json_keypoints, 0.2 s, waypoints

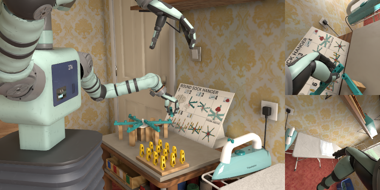R 453 -146 538, 0 0 -100, 100 0 0, 81, tips 13 -10 103, 18 89 104, 3 90 105. L 371 597 153, 1 3 -100, -99 -14 -1, 9, tips 13 -28 104, 17 -49 106, 3 -50 105. Base. Camera 534 -905 567, -20 96 -20, 98 20 -3
{"right": {"points": [453.0, -146.5, 658.0, 402.6, -146.4, 538.0, 503.2, -146.3, 537.9], "thumb": [12.6, -10.3, 103.3], "index": [17.8, 89.0, 104.3], "middle": [3.4, 89.6, 105.3]}, "left": {"points": [369.9, 593.2, 272.8, 356.6, 595.2, 152.6, 385.3, 599.3, 153.0], "thumb": [12.7, -28.1, 104.2], "index": [16.9, -49.4, 105.6], "middle": [3.0, -49.9, 105.1]}, "base": [0.0, 0.0, 0.000]}

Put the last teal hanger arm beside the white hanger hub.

{"right": {"points": [452.8, -146.7, 658.0, 402.4, -146.6, 538.1, 503.0, -146.5, 538.0]}, "left": {"points": [323.1, 602.5, 279.3, 313.7, 606.7, 159.3, 333.7, 606.6, 159.4], "thumb": [14.6, -43.8, 98.8], "index": [16.6, -38.0, 101.5], "middle": [3.3, -44.9, 103.1]}}
